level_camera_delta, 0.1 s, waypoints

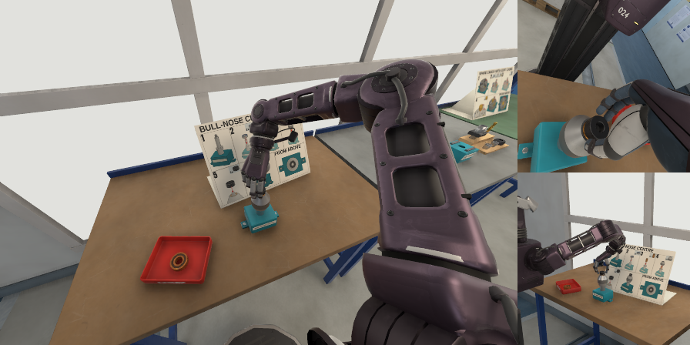R 4 365 333, 0 100 0, -29 0 -96, 34, tips 13 16 105, 20 63 105, 5 63 105, -8 34 56, -18 33 50. Base. Camera 527, 0 67 74, 100 0 0

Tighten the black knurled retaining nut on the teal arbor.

R500500500500501499490t500505500i500496500m500495500r500500500l500500500 B500500500
